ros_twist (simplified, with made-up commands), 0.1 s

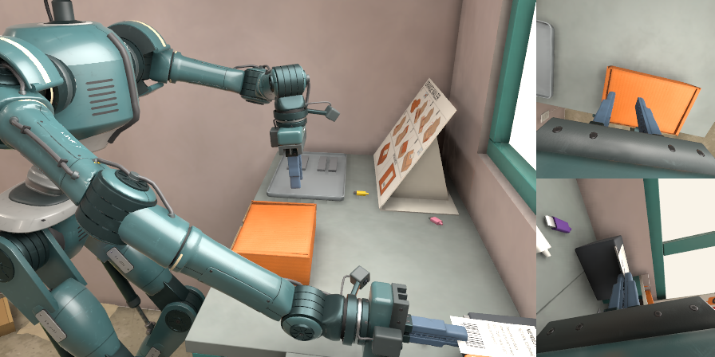R 772 -295 80, 100 6 -6, 6 1 100, 0. L 485 63 147, 9 2 -100, 8 -100 -1, 36. Base. Camera 646 -848 519, -22 90 -37, 97 23 -1

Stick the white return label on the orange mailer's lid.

right_twist: {linear: {x: 0.000, y: 0.000, z: 0.000}, angular: {x: 0.00, y: 0.00, z: 0.00}}
right_gripper: {position: 0.000}
left_twist: {linear: {x: 0.000, y: 0.000, z: 0.000}, angular: {x: 0.00, y: 0.00, z: 0.00}}
left_gripper: {position: 0.036}
cmd_vel: {linear: {x: 0.000, y: 0.000}, angular: {z: 0.00}}
